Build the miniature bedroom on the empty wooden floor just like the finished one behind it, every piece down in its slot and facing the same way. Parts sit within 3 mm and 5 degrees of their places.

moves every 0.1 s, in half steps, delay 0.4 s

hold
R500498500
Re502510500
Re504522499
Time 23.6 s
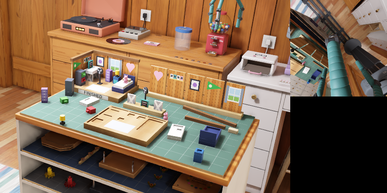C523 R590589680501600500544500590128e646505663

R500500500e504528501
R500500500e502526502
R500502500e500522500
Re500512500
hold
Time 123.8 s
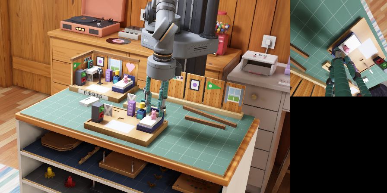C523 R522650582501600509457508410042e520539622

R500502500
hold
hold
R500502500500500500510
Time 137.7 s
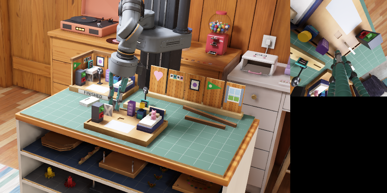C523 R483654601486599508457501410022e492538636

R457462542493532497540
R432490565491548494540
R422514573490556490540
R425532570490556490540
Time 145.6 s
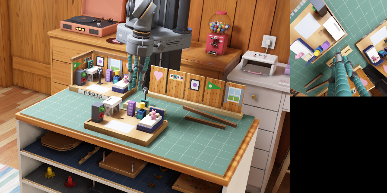C523 R503639611493600503415492553026e505523650

R502536502
R500528500
R500516500
R500506500500500500500
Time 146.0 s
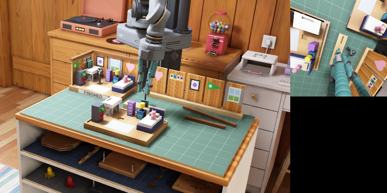C523 R511646617491599505444491582025e512524648

hold
hold
hold
hold
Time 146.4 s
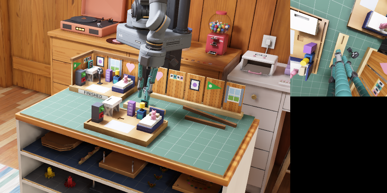C523 R511650617491599505444491582026e513527646

R500508500
R500518498502500500500
R500528498
R500534498
R500530500
R502520500498498500483
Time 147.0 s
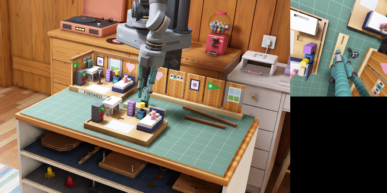C523 R511651617491599505444490582026e513528644

R500512500
R500504500500500500500
hold
R500500500
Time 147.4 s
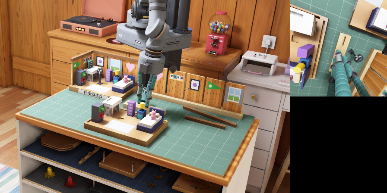C523 R511658616491599506444490582025e514532640

hold
R500500500500500500497
R500492500500500500497
R500484500
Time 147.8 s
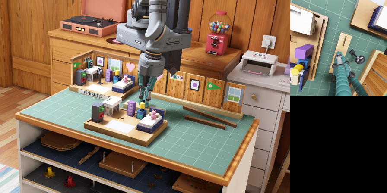C523 R511659616491599506444490582011e514532640

R500478500
R498474500500498500500
R491460495502490500500
R482446491502476502500
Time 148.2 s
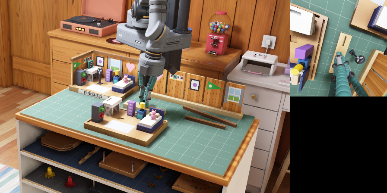C523 R511657616491599506444490582010e514531641

R466444478505452503500
R450450468509430506500
R440462462511418506500
R438472460511416506500
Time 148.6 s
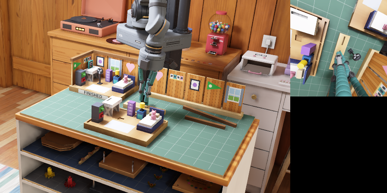C523 R510650616490599506439490579010e512526646

R440480462513416504500
R440484462515416503500
R440488462514416501500
R442492462516420501500
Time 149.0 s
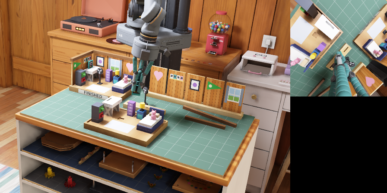C523 R499640609484599505409484537010e505525647

R452500468514432500500
R463510476512446500500
R477516486506466501500
R488516492502484500500
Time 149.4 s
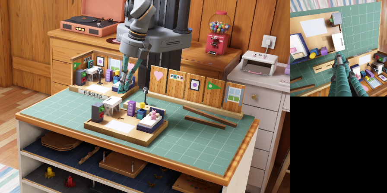C523 R486637601481598504405482475010e498528644

R497510496500494500500
hold
hold
hold
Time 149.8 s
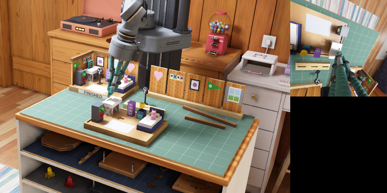C523 R479639596479598505419486443010e494532640

hold
R500506500502498500500
R500510500
R500510498
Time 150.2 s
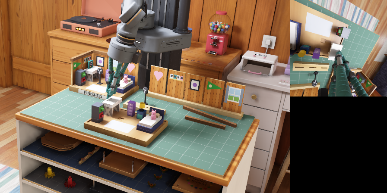C523 R479640596479598505420486442010e494532640

R500506500
R502502500
R502500498
R501502496
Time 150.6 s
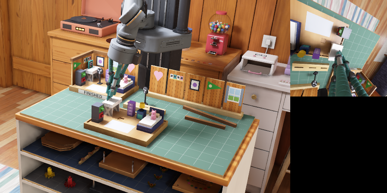C523 R479641596479598505420486441010e494533639

R501502496
R500502500495500495500
R498500502490500490500
R495500505489500486500
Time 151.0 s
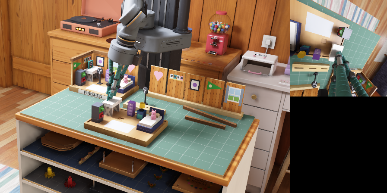C523 R479642595479598505420486441010e494534639

R494502503489500486500
R496502503490500488500
R498502502490500490500
R498504502492500491500
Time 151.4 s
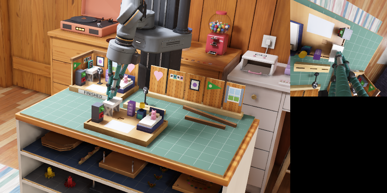C523 R479642596486599500419488442010e491531642

R496506503495500493500
R498504502497500494500
hold
R500504500
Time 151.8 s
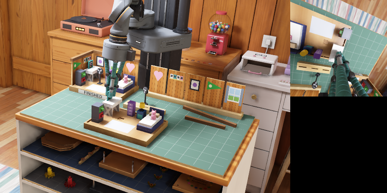C523 R478643596493600493419490443010e486529645

hold
R500504500502500500509
hold
hold
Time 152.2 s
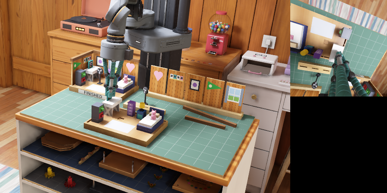C523 R478643596496600491418491443010e485528646

hold
R500496500
R500490500
R500482500
R500464500
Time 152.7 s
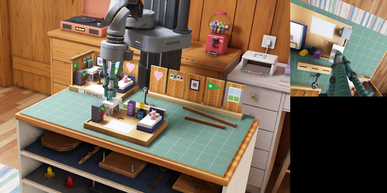C523 R478643596496600492418492443019e485529645

R505450505500500500513
R525452528502502500500
R552466554504504497500
R569486569506504497500
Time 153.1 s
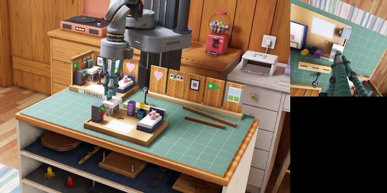C523 R478640596496600492418492443019e485527647

R572504574506504497500
R573516576508504497500
R573518576508504497500
R572520573508504497500e544488519
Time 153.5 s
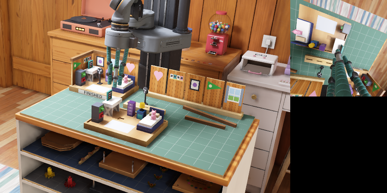C523 R485631604497600493417493444032e490519656

R565522566508504497500e543492513
R550524552
R533526537504502497500
R518524521
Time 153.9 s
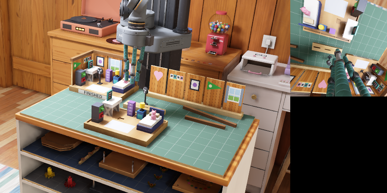C523 R501634620499600497415497447032e499516662

R508522509
R504512501
hold
hold
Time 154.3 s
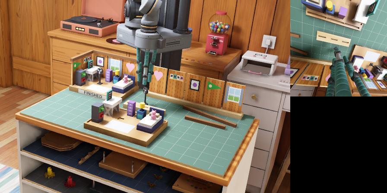C523 R511640631500600500414500449032e505516662

R498500500
hold
hold
hold
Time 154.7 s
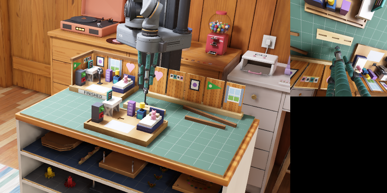C523 R512642631500600500414500449032e505516661

R500508500
R500516500
R500526500
R500532500
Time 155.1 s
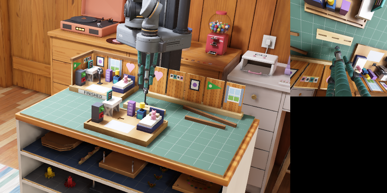C523 R511642631500600500414500449032e505517661

R500528500
R500520498500500500481
R500512500
R502506500
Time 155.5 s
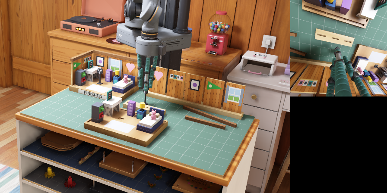C523 R511647631500600500414500449032e506519656

hold
hold
hold
R498498500
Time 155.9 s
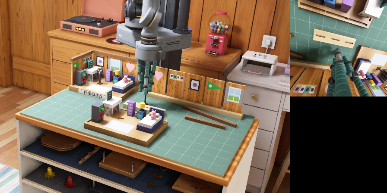C523 R511650631500600501414501449021e506521653

R498488500500500500490
R500474498
R496450489500496502500
R490432475500490502500
